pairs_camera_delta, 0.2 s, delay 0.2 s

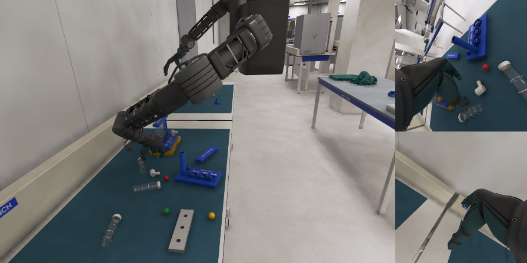R -158 -389 1561, 5 92 38, -99 -1 16, 96, tips 15 -12 123, 21 106 124, 4 106 125, -13 107 122. L -191 109 981, -18 70 69, -93 11 -35, 35, tips 15 -13 125, 15 -82 126, 6 -44 74, -10 -40 66. Base. Camera 555, -5 -92 -38

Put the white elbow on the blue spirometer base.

R: position x=+0 y=+0 z=+0 | L: position x=+0 y=+21 z=+7 rotation rx=+0.1 ry=+1.2 rz=+0.9 grip=-1 thumb thumb_x=+0 thumb_y=+0 thumb_z=+0 index index_x=+0 index_y=+1 index_z=-1 middle middle_x=+0 middle_y=+0 middle_z=+0 ring ring_x=+0 ring_y=+0 ring_z=+0 | base forward=+0 left=+0 turn_left=+0.0
